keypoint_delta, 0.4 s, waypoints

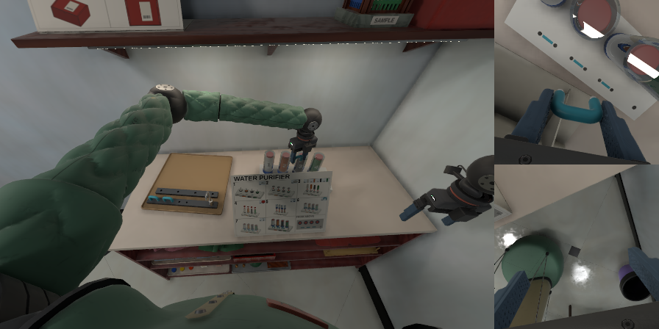R 534 500 235, 0 100 0, 99 0 -12, 110. L 235 584 571, 0 100 -1, 93 1 36, 51. Base. Head 7 47. Camera 816, 0 74 68, 100 1 0

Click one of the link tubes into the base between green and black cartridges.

R500500500500500499500500500 L580533496487500499512501503 B500500500
